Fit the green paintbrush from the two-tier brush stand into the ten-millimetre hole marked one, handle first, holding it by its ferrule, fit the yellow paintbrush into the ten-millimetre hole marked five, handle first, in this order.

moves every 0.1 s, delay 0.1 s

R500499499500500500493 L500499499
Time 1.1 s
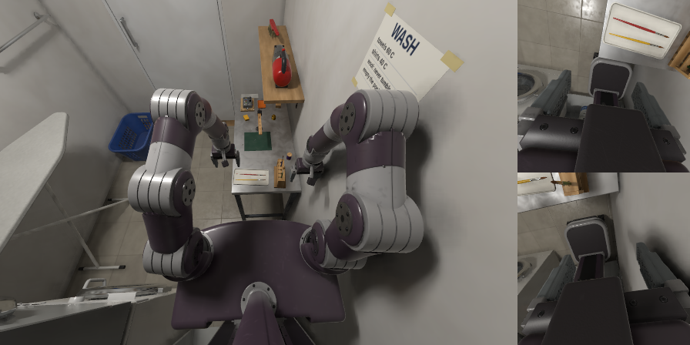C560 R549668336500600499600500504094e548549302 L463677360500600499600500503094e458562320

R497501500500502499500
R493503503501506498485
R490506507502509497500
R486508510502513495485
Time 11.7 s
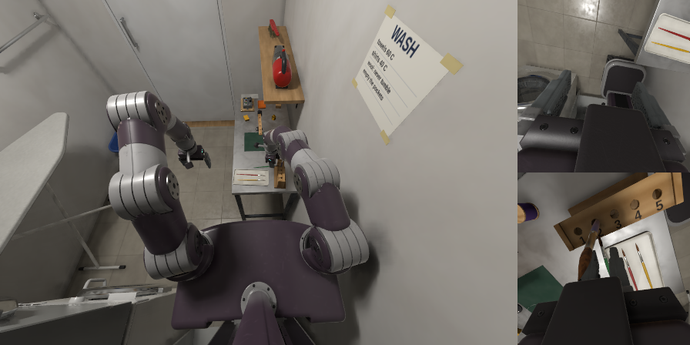C560 R522717383512599497472500404019e527610336 L428677358500600499600500503094e438563318

hold
hold
R501498499500500500481
R501499499
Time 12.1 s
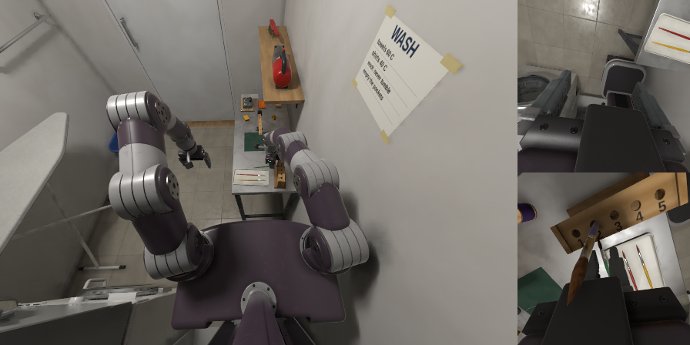C560 R522717383512599497472500404010e527611336 L428677358500600499600500504094e438563318

hold
hold
hold
hold
R497489500
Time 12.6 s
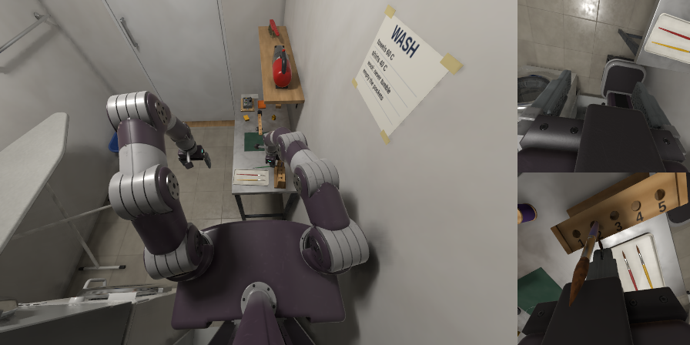C560 R522717383512599497472500404003e527611336 L428677358500600499600500503094e438563318

R493478501501500501500
R492472501504499503500
R491472501507497506500
R492475500510495509500
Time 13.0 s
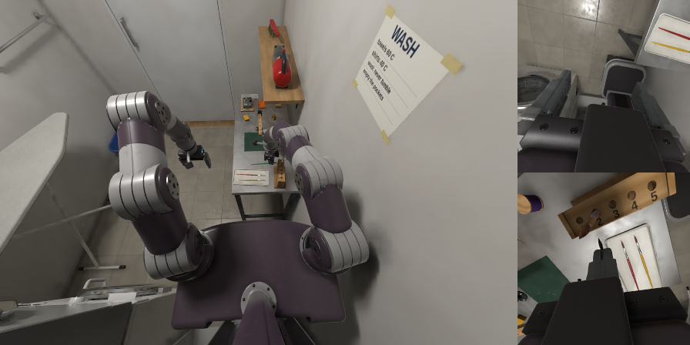C560 R518707384507600503474505403003e527599334 L429677358500600499600500503094e438563318

R493479499512494510500
R494481499514494509500
R493481500514494509500
R494481500515494507500
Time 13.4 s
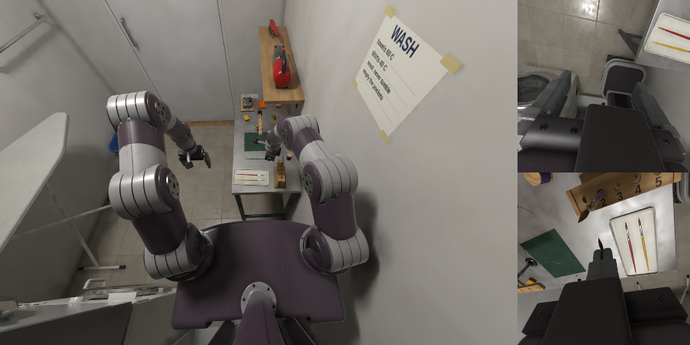C560 R514698384492597523482522404003e529586330 L428677358500600499600500503094e438563318

R495482501516494505500
R495483501517495503500
R495483500517495502500
R495484498517495502500
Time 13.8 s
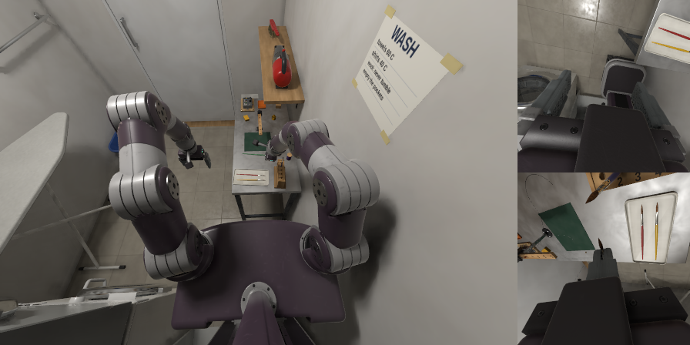C560 R512689386484586549488547413003e532585316 L428677358500600499600500503094e438563318

R496487497514496501500
R497487496508498495500
R497486496502500489500
R497488495498501485500e475461529 Le500501500
